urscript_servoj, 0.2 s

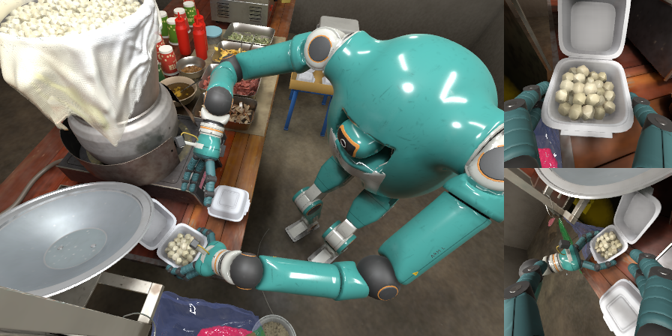R joints 52 61 -20 125 55 -60 158, 551 -139 182, 60 51 -61, 8 -80 -59, 122, tips 0 -70 145, 12 69 147, -12 69 147. L joints 66 16 -26 72 -126 53 -121, 635 -80 27, 37 -70 -61, -89 -46 -1, 108, tips 0 64 146, 12 -62 147, -12 -60 147. Torso joints 386. Camera 631 192 736, -35 -47 -81, -83 56 4
servoj([0.9161, 1.0663, -0.3568, 2.1847, 0.9645, -1.0544, 2.7520]) # right
rq_move(9) # right
set_thumb([0.000, -0.070, 0.145]) # right
set_index([0.012, 0.069, 0.147]) # right
set_middle([-0.012, 0.069, 0.147]) # right
servoj([1.1443, 0.2820, -0.4550, 1.2647, -2.1964, 0.9292, -2.1153]) # left
rq_move(37) # left
set_thumb([0.000, 0.064, 0.146]) # left
set_index([0.012, -0.062, 0.147]) # left
set_middle([-0.012, -0.060, 0.147]) # left
set_torso([0.386])

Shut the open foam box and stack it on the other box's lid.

rq_move(8) # right
servoj([1.1458, 0.2802, -0.4560, 1.2622, -2.1974, 0.9278, -2.1148]) # left
rq_move(73) # left
set_thumb([0.000, 0.051, 0.147]) # left
set_index([0.012, -0.050, 0.148]) # left
set_middle([-0.012, -0.050, 0.148]) # left
